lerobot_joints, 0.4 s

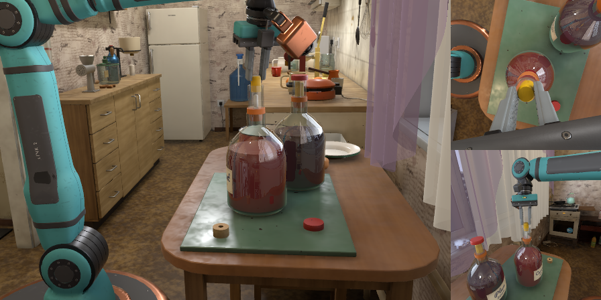R joints -16 -10 96 14 99 70, 497 177 344, -16 20 -97, 79 61 0, 23. Camera 762 -828 442, -31 91 -26, 95 32 -3
{"j1.pos": -15.6, "j2.pos": -9.8, "j3.pos": 96.4, "j4.pos": 14.0, "j5.pos": 98.8, "j6.pos": 69.7, "grip.pos": 21}

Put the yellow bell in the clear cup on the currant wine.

{"j1.pos": -15.6, "j2.pos": -9.9, "j3.pos": 97.4, "j4.pos": 13.9, "j5.pos": 97.9, "j6.pos": 69.5, "grip.pos": 18}
